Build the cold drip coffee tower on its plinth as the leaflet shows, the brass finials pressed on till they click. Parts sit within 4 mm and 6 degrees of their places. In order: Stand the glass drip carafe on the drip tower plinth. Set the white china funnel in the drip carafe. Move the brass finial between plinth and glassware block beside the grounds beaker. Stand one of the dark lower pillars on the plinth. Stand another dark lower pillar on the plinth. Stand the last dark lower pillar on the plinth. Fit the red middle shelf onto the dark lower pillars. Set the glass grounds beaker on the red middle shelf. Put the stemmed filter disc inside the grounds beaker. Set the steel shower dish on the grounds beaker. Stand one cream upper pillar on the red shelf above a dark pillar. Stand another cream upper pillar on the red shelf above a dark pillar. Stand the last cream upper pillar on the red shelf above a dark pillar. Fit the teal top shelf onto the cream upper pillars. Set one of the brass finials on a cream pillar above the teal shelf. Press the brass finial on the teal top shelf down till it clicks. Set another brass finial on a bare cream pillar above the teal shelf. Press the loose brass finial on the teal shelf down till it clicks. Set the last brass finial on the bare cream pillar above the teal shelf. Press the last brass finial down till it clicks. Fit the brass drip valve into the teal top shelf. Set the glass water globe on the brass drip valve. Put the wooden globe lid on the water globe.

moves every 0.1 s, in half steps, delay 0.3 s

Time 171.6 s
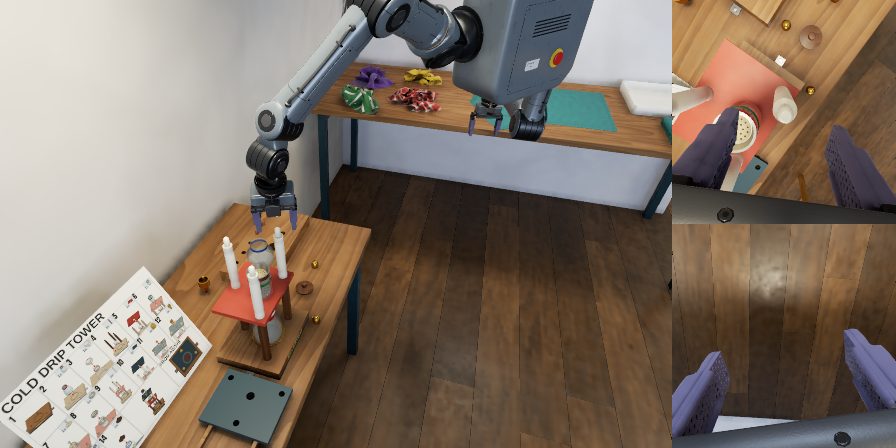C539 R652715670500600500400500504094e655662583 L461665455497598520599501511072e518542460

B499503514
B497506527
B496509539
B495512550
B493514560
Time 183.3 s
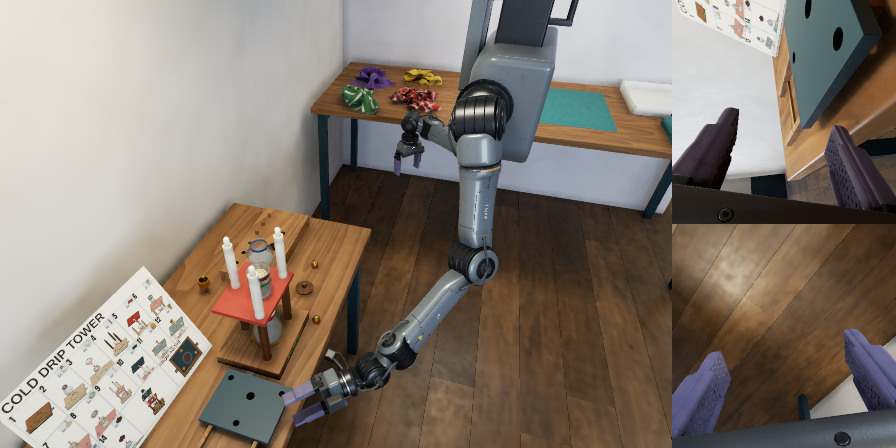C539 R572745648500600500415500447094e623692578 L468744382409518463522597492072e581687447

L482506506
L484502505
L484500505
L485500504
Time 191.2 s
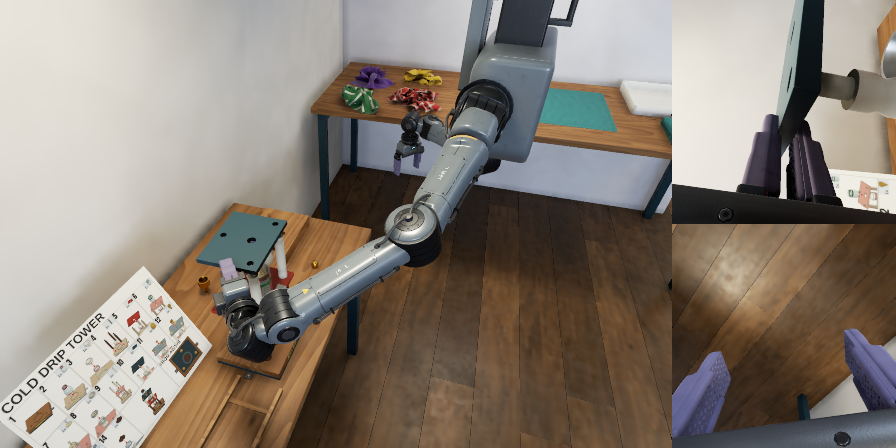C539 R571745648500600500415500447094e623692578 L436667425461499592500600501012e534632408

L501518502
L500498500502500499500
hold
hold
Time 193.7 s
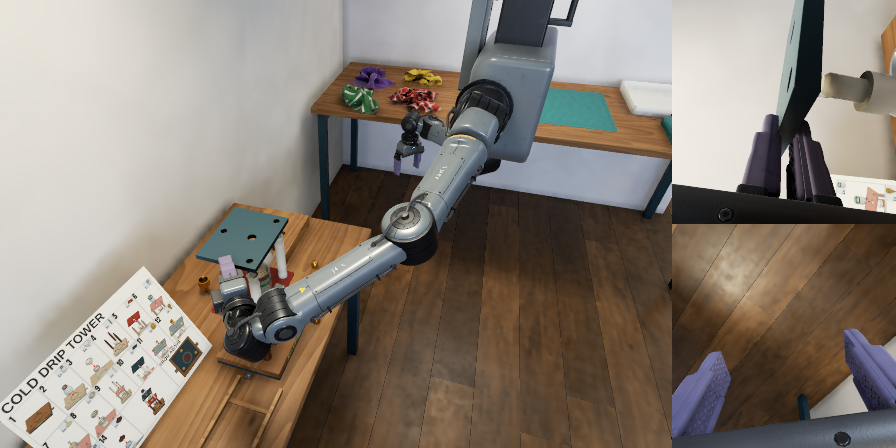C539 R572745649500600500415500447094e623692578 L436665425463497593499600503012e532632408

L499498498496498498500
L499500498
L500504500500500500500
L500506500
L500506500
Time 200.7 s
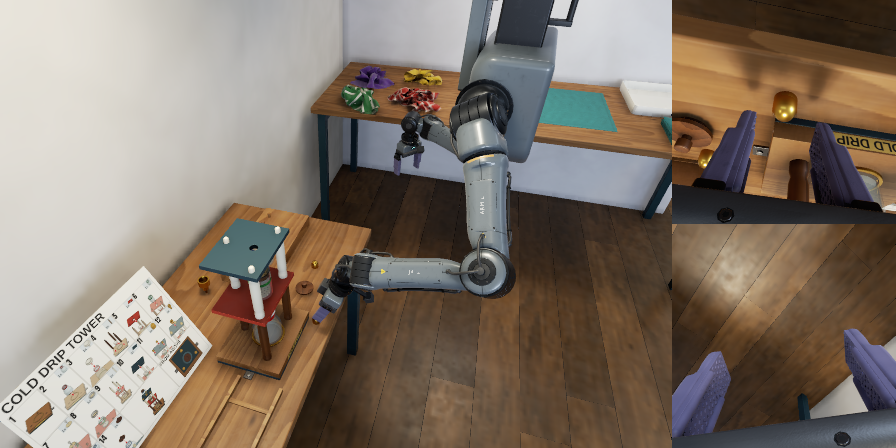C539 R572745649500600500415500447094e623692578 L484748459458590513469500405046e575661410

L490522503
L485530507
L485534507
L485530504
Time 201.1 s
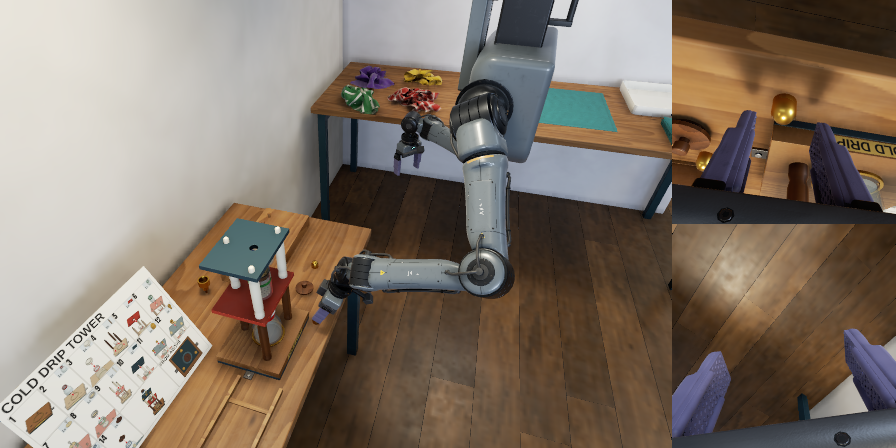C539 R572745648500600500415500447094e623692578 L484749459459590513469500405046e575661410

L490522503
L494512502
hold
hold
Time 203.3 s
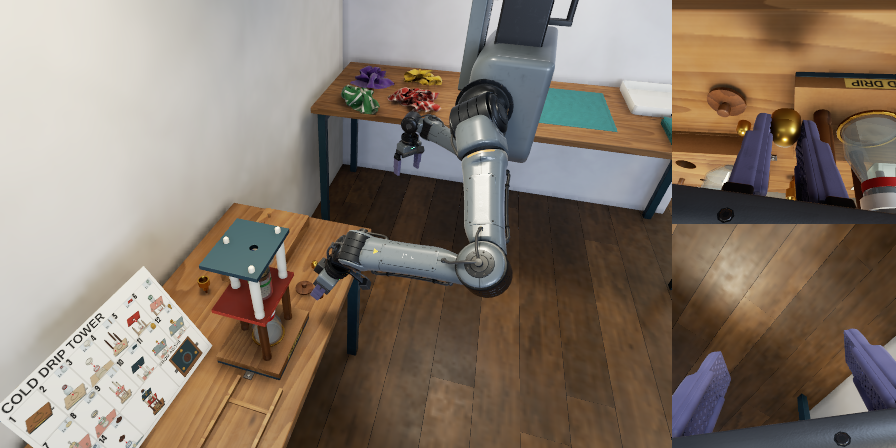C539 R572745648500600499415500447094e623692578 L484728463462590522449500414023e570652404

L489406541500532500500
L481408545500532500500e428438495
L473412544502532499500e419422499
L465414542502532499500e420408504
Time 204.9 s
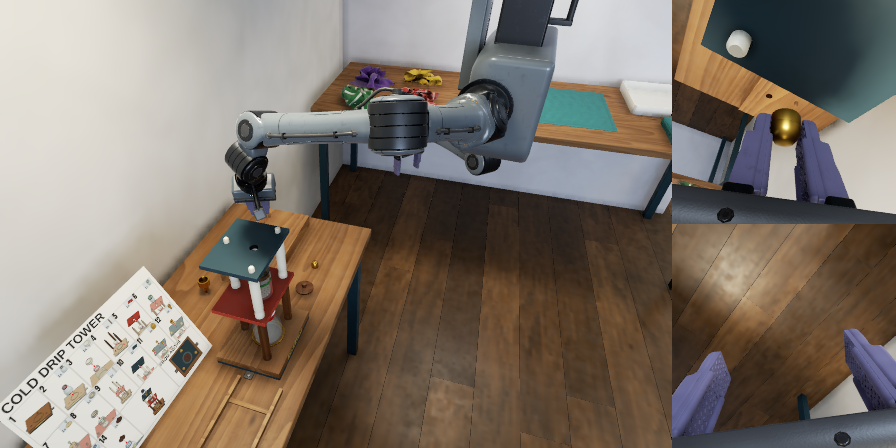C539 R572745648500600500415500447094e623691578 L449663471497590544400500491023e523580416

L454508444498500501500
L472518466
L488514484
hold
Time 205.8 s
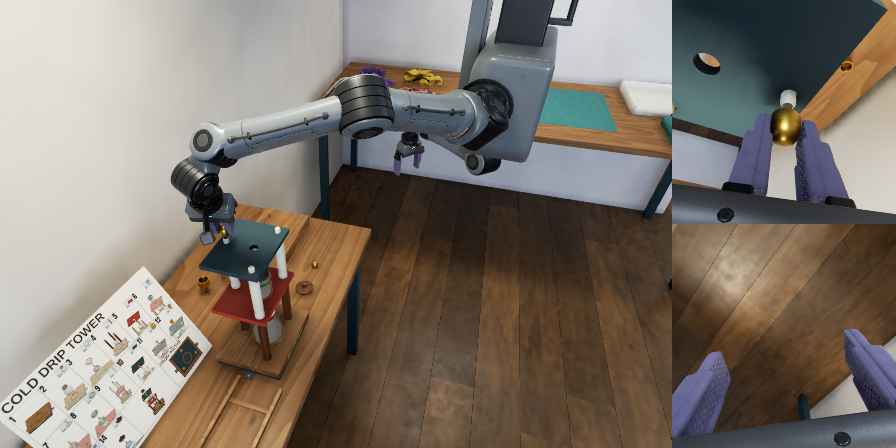C539 R572745648500600500415500447094e623691578 L431662450502590544400500505023e510579432

L498510504
L498510501
L500510500
L500510500
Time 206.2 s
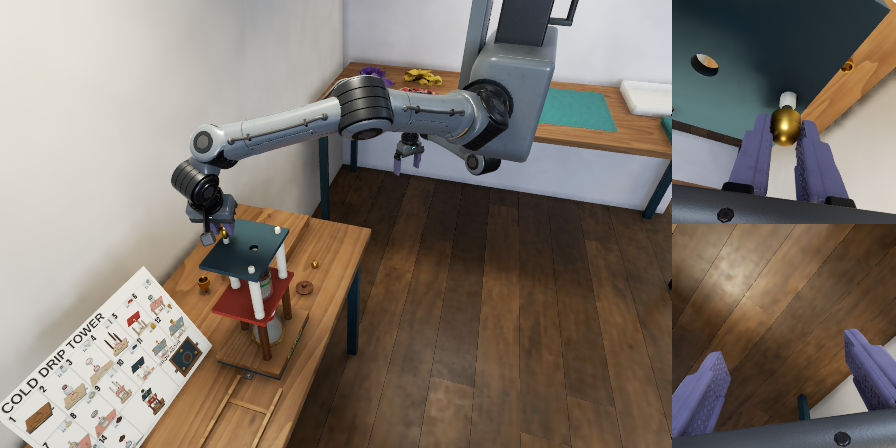C539 R572745648500600500415500447094e623691578 L431663451502590544400500505023e509580433

L500510500
L500510500
L502510499
L502510499
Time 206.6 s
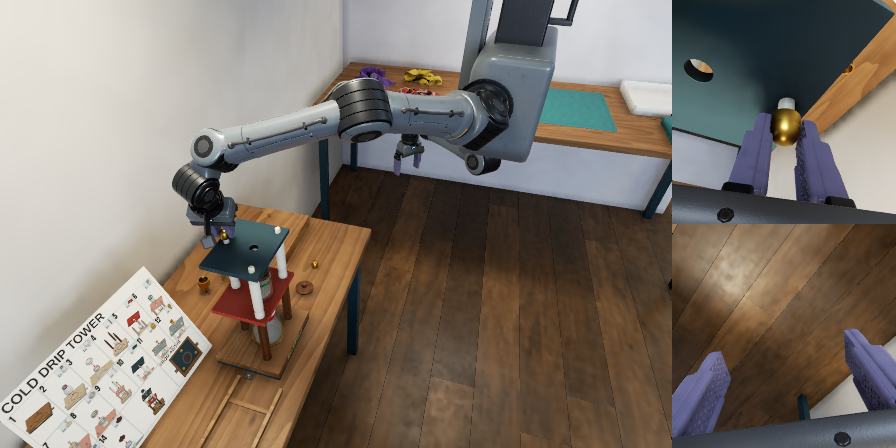C539 R572745648500600500415500447094e623691578 L431665451502590544400500505023e509581432

L500506500
hold
hold
L500500500500500500515
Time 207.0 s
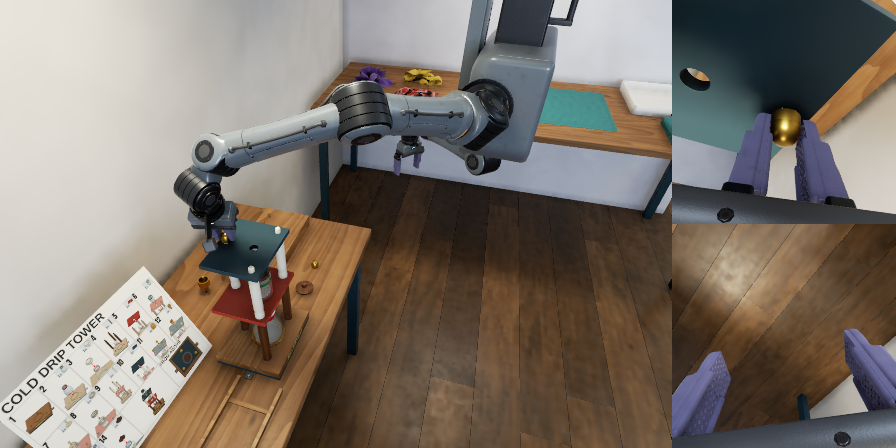C539 R572745648500600500415500447094e623691578 L431668451502590544400500505023e509582432

hold
hold
hold
hold
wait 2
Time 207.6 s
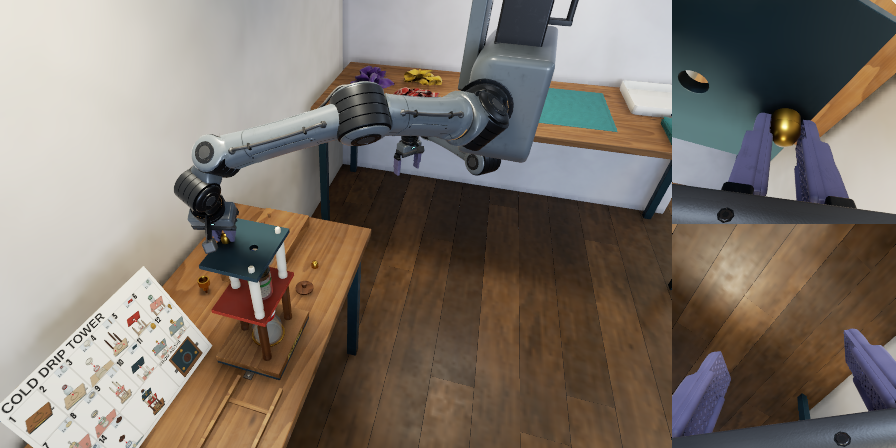C539 R572745648500600500415500447094e623691578 L431668451502590544400500505023e509583432

L499498498497494500500
L500494497492488499500
L500488497488480497500
L499484496483474498500
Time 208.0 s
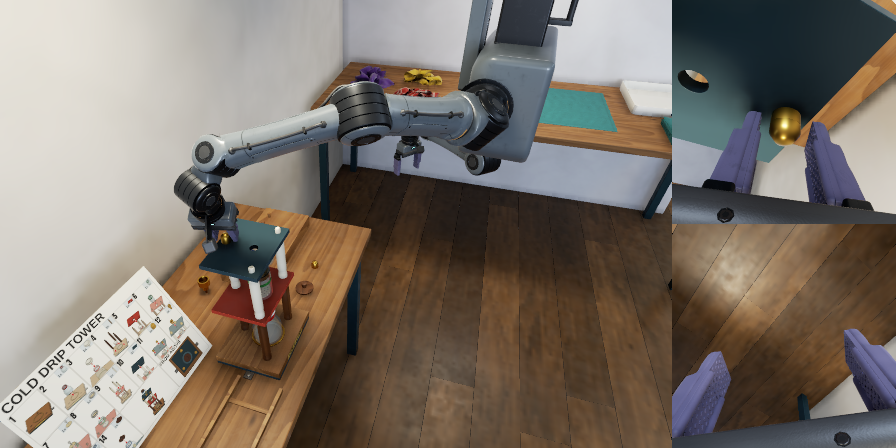C539 R572745649500600500415500447094e623691578 L431668451502590543400500504038e509583432

L498482494482470499500
L501482494483470498500
L502486496486476498500
L500490497489484499500
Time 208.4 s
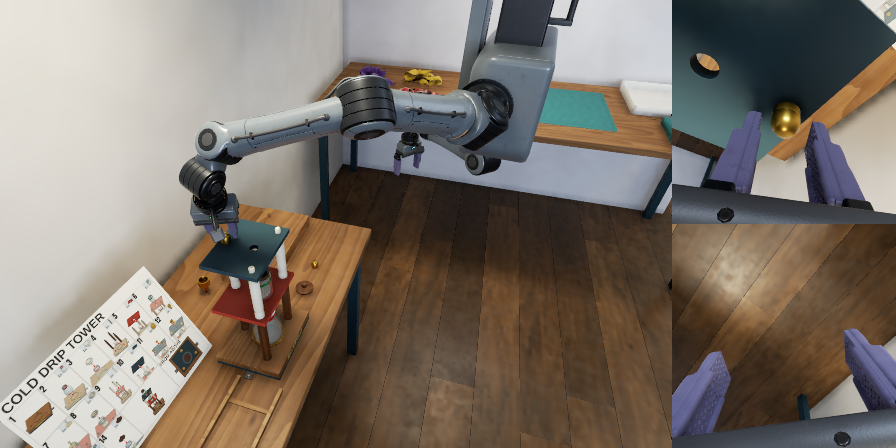C539 R572745649500600500415500447094e623691578 L431665450496594533401501488038e510579431

L500494497494492499500
hold
hold
L500500500500500500462
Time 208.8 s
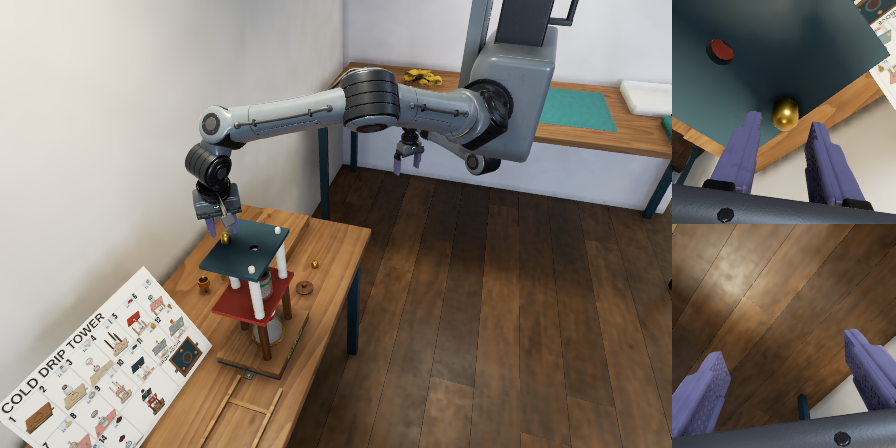C539 R572745648500600500415500447094e623691578 L431662449493597524404500472038e512576431

hold
hold
hold
hold
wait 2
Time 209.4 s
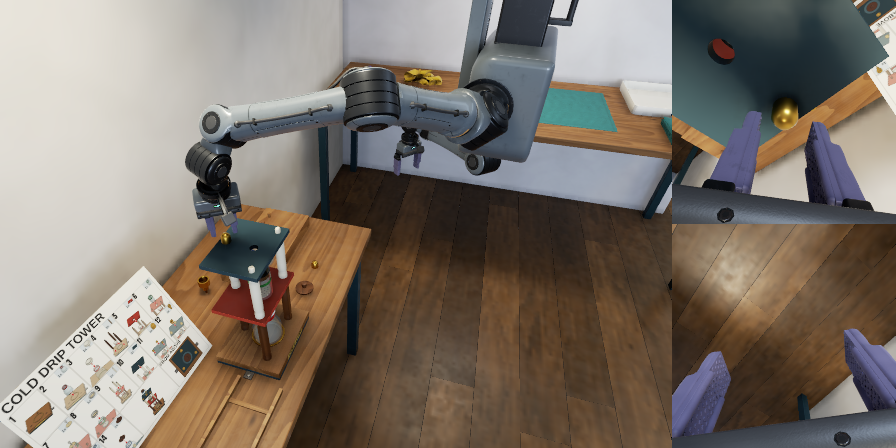C539 R572745648500600500415500447094e623691578 L431662449493597523404500471036e512576431

hold
hold
hold
L500502500
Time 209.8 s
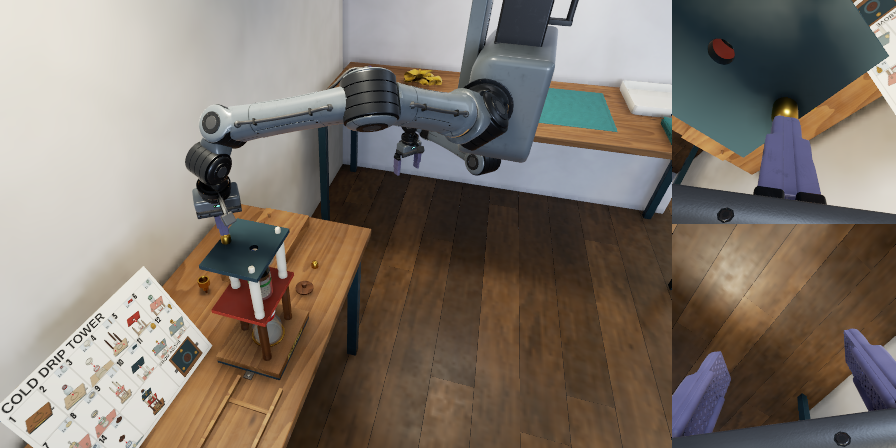C539 R572745649500600500415500447094e623691578 L431662449493597523404500471000e512576431

L500506500
L500510500499498498500
L500510500
L500508500
L500510500
L500510500
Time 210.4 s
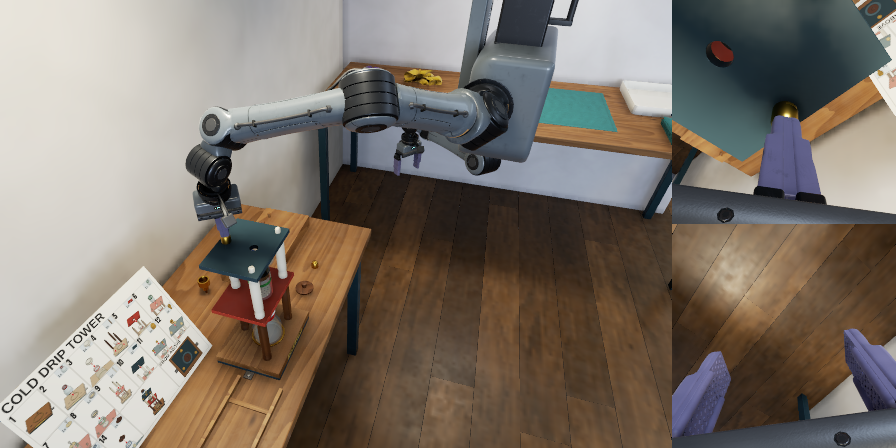C539 R572745648500600500415500447094e623691578 L431664449493597523405500470000e512576431

L503514500
L503518500
L504522499
L506524501
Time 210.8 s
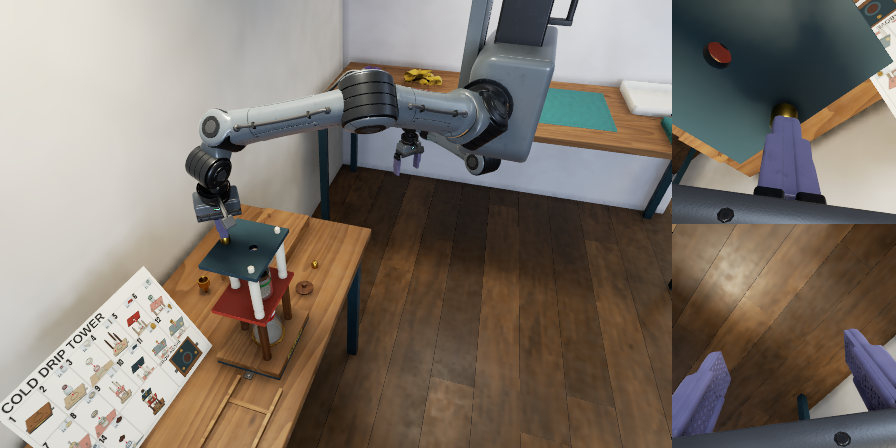C539 R571745648500600500415500447094e623691578 L430664449493597523405500470000e512577431

L507528500
L506502501
L507502500499500498500
hold
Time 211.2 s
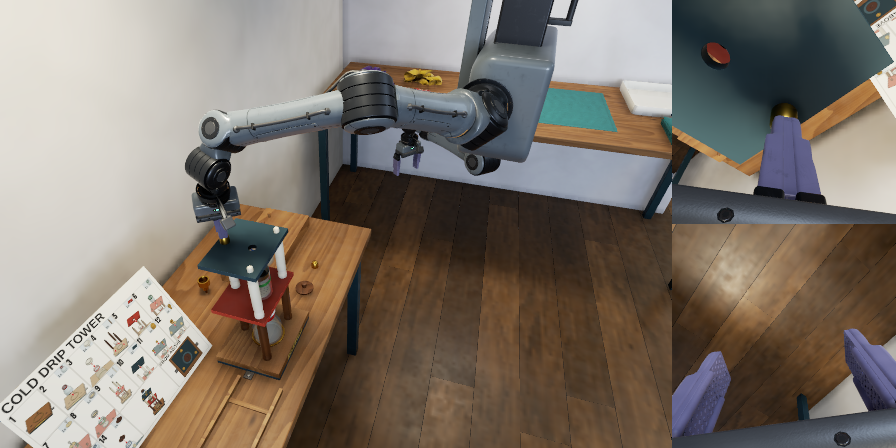C539 R571745648500600499415499447094e623691578 L430665449492597523405499470000e512577431

L502504499
hold
hold
L504490499
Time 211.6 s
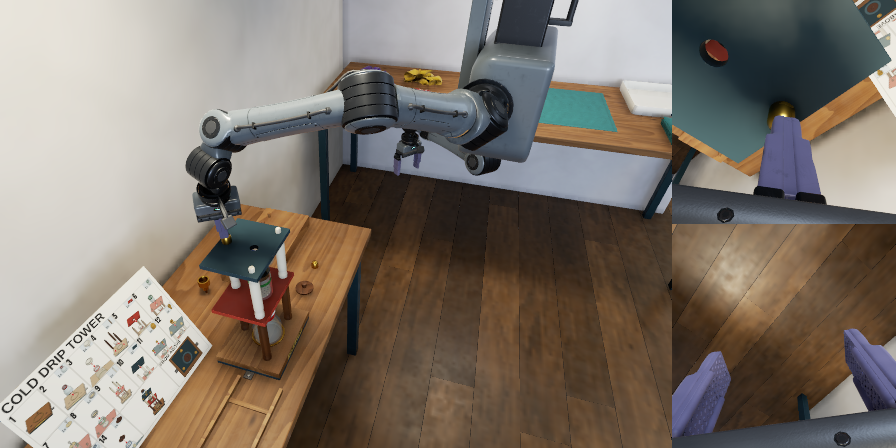C539 R572745649500600500415500447094e623692578 L430665449493597523405500470000e512577431

L504478499500500497540
L500470500502500499540
L497472500500500500540
L500484500500500500540
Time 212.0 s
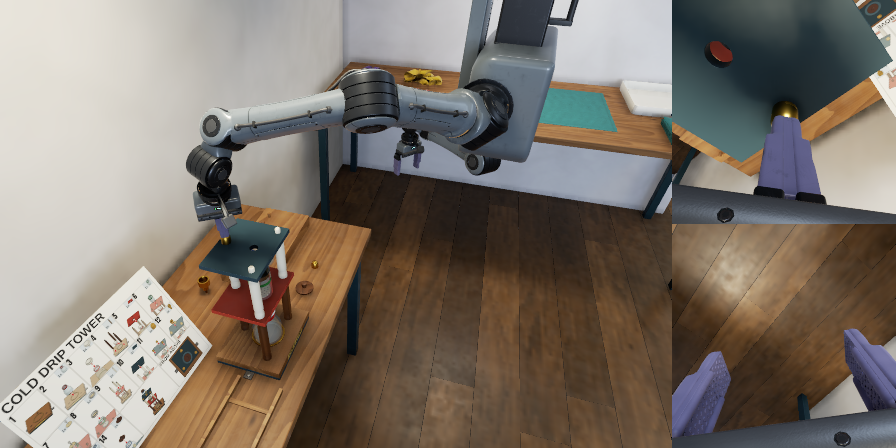C539 R572745649500600500415500447094e623692578 L431663449493597523405500470000e512576431

L500494500500500500528
L500500500
hold
hold
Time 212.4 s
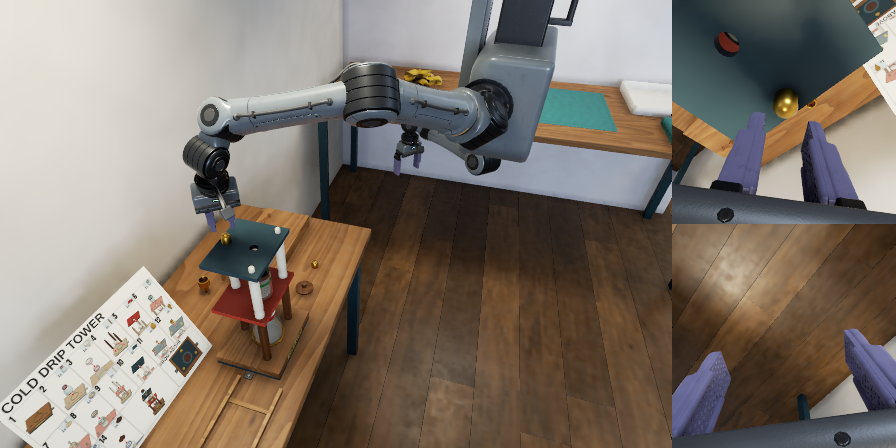C539 R571745649500600500415500447094e623691578 L431659449493597523405501470039e512574432

hold
B499499497
B497496489
B495492477
B492488464
B489484453
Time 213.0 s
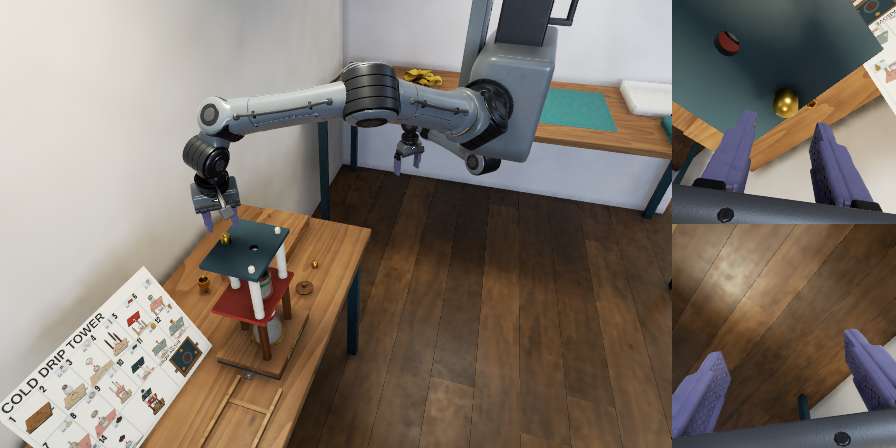C539 R572745649500600500415500448094e624691578 L431658450493597523404501471045e512574432

B486481444
B485479437
B483477432
B482475427
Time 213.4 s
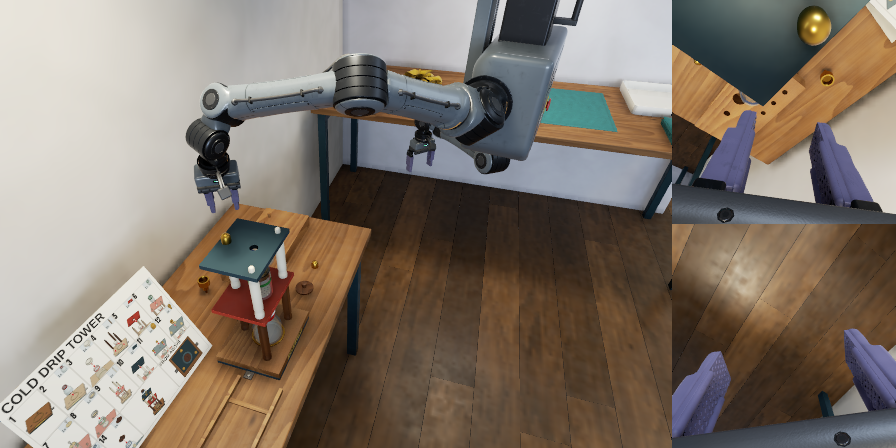C539 R589745655500600500410500457094e634692580 L428658472496597524402501481045e508574446

B482475425
B482475425
B482476428
B483478433
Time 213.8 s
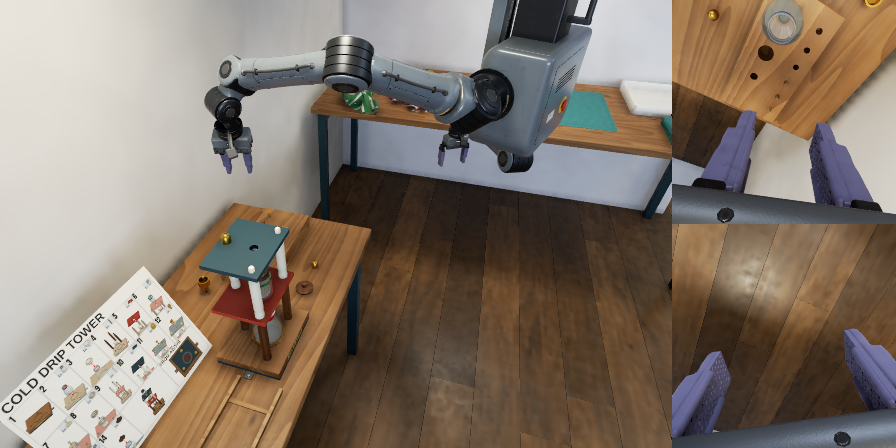C539 R627745663500600500403500476094e655691580 L432658517501597524400501501045e504574476

B485480440
B488483448
B490486456
L498498499 B492489467
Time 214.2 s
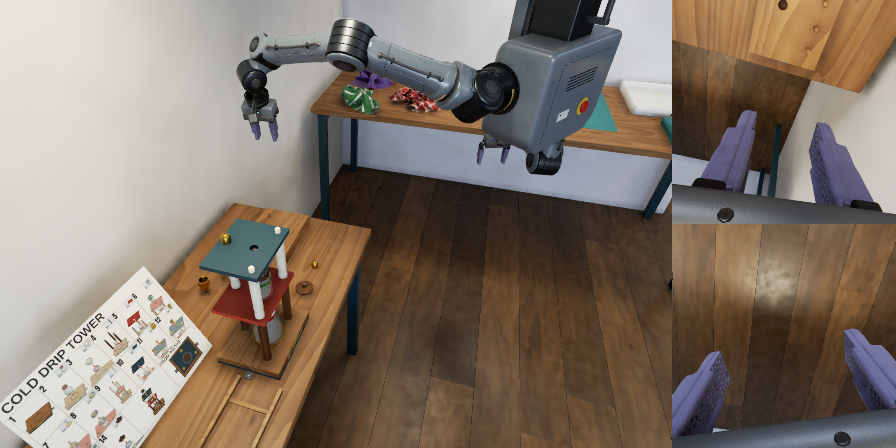C539 R669745662500600500400500499094e677691575 L446659564506597523403501524045e507574507

B495493479
hold
hold
hold
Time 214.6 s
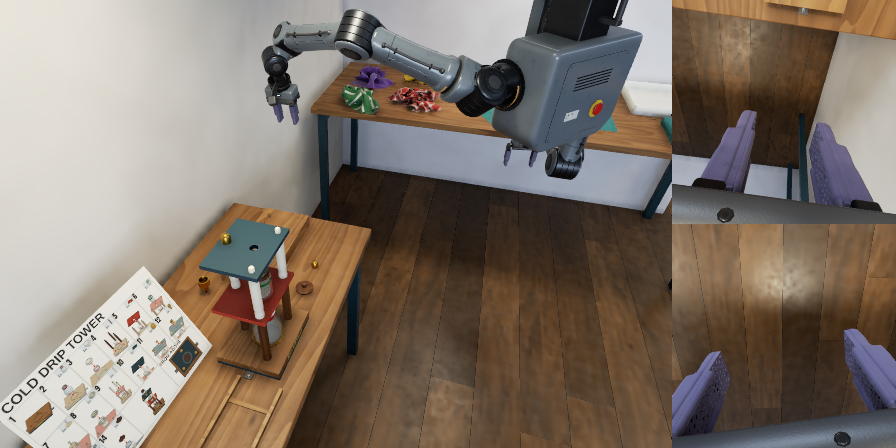C539 R694745656500600500401500512094e689691569 L459659590510597522407501537045e511574526

hold
hold
hold
hold
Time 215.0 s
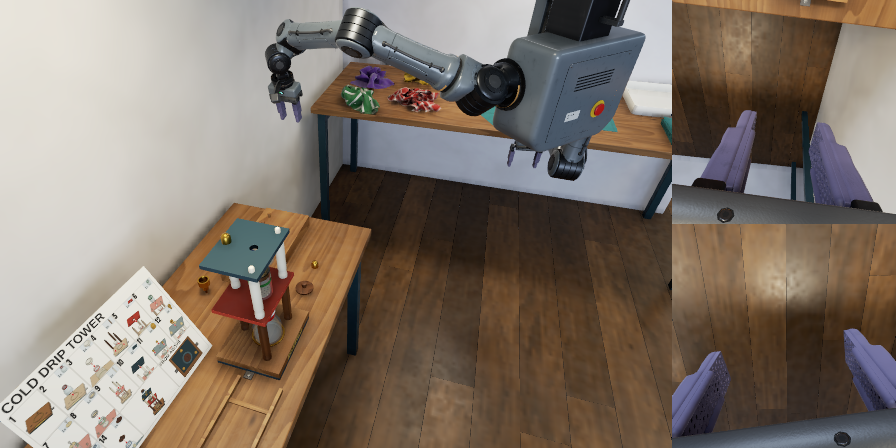C539 R695745656499600500401499514094e691691569 L460658592510597522408500538045e512574527

L506512483500506502500
L513528462499512504500
L516546438497520505500
L514558419496528507500
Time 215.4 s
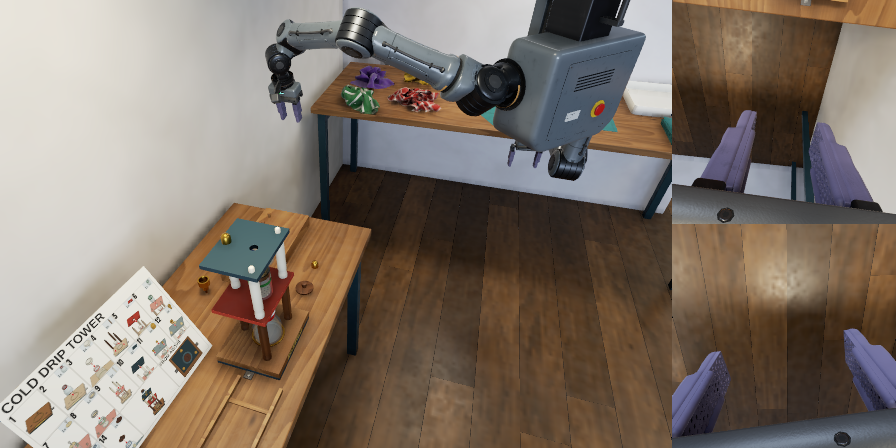C539 R696745656500600500401500514094e691691569 L460658592510597522408501538045e512574527

L511564412496532507500
L512566410494534509500
L511564412494534509500
L509564414496534509500
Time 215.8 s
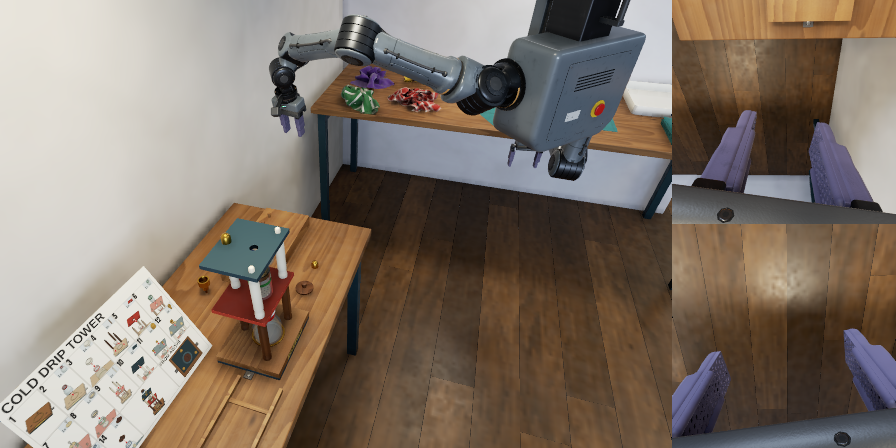C539 R696745656500600500401500514094e691691569 L463666582509598520413498549045e511576516

L505566413496532509500
L505568413494532509500
L503568415494534509500
L498568416496534509500
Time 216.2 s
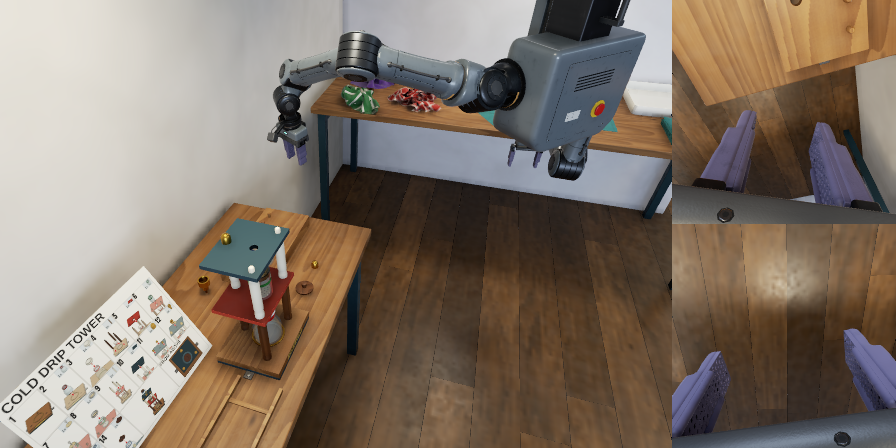C539 R696745656500600500401500514094e691691569 L465680562507599514429495570045e511581502

L492570416496532509500
L490572418496532509500
L485574419496532509500
L483574422496532509500
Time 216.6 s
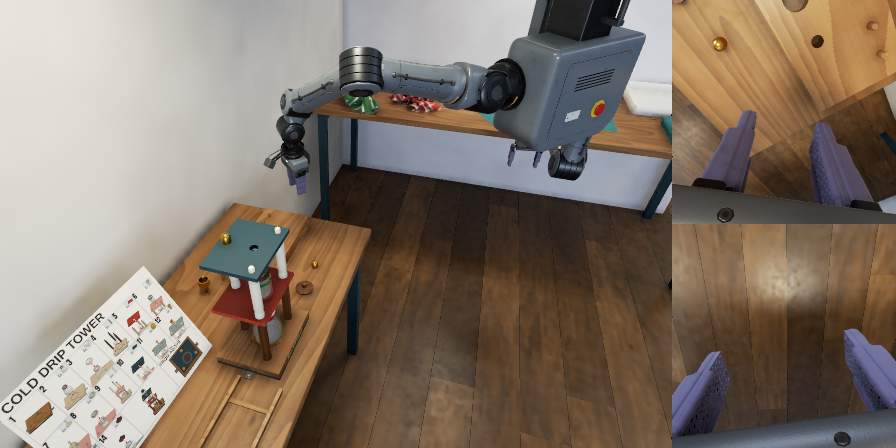C539 R696745656500600500401500514094e691691569 L466698541502600509452493588045e512586493

L482576424494534509500
L482576426496534509500
L480578426496532509500
L481580430495532511500
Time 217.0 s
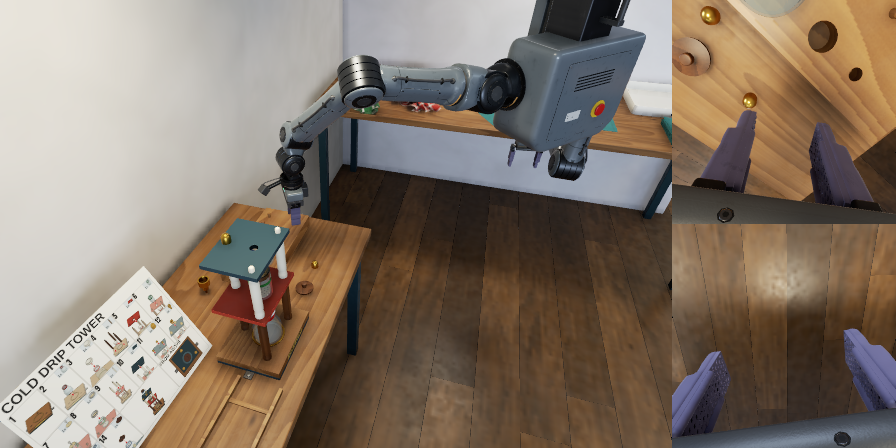C539 R696745656500600500401500514094e691691569 L463714523497600506476494597045e511591491

L480582432495534511500
L479578436496532509500
L485564447496522507500
L489546465499514506500
